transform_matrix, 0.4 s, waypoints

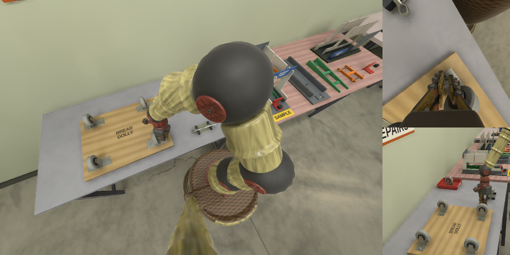R 353 254 52, 1 8 -100, -88 47 3, 12. Camera 32 178 800, 41 -13 -90, -29 -96 0
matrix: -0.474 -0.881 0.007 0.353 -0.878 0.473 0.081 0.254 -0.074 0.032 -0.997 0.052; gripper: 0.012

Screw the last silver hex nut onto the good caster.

matrix: -0.490 -0.872 0.002 0.353 -0.869 0.488 0.085 0.253 -0.075 0.040 -0.996 0.052; gripper: 0.027
